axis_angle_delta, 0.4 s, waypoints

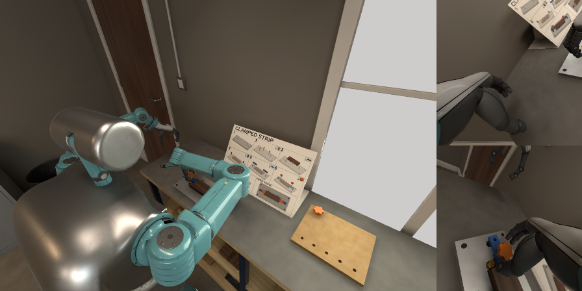R 472 123 76, 0 0 -100, 90 44 0, 54, tips 13 14 124, 24 84 125, 6 81 125. L 567 355 150, -1 0 -100, -90 44 1, 69, tips 15 -5 125, 24 -88 126, 7 -88 126. Base. Camera -19 -474 760, 64 52 -56, 58 -81 -7

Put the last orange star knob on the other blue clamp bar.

right position: 0.0 0.0 0.7; rotation: -0.76 0.13 -0.64 0.1; gripper: 5.2; thumb: 0.1 -0.1 0.0; index: 0.0 -0.4 0.0; middle: 0.0 -0.1 0.0
left position: 0.0 0.0 0.0; gripper: 6.8; thumb: 0.0 0.0 0.0; index: 0.0 0.0 0.0; middle: 0.0 0.0 0.0
base: 0.0 0.0 0.0
